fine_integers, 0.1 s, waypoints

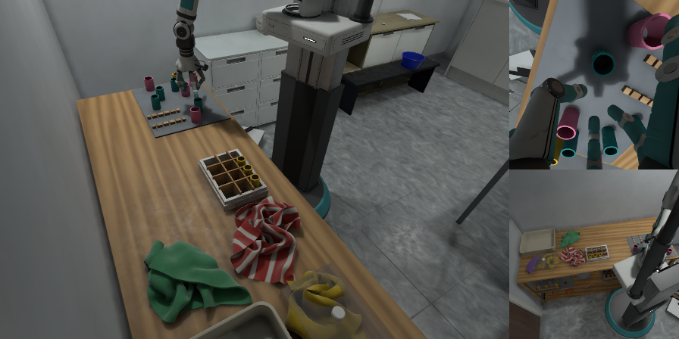R 369 -334 109, 0 1 -100, 76 -66 0, 42, tips 0 -29 147, 113 -37 129, 17 23 147, -17 23 146, -112 -36 129. Base. Camera 1055 738 769, -54 -50 -68, -71 70 5
36872,-33362,10922,-28505,-13009,-96,4180,0,-2915,14655,11277,-3657,12892,1694,2333,14656,-1681,2328,14646,-11242,-3649,12913,0,0,0

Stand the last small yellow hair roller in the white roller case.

35145,-39866,10941,-29117,-11794,-12,4157,0,-2829,14574,11287,-3652,12884,1648,2314,14595,-1662,2262,14593,-11231,-3661,12931,45,-39,-1
